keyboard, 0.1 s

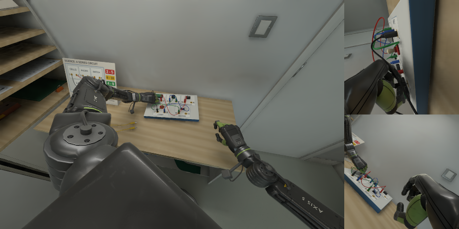R 203 461 288, -20 69 69, -24 -72 65, 9, tips 18 30 106, 18 64 107, 6 43 74, -10 40 66, -21 39 60. L -127 596 664, 32 51 79, -94 5 35, 0, tips 12 -37 104, 19 -56 107, 7 -45 63, -10 -43 56, -22 -41 51. Base. Head 40 50. Camera 639, 0 77 64, 100 0 0

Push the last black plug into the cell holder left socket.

R> w1 L> d1 r5 w1 l1
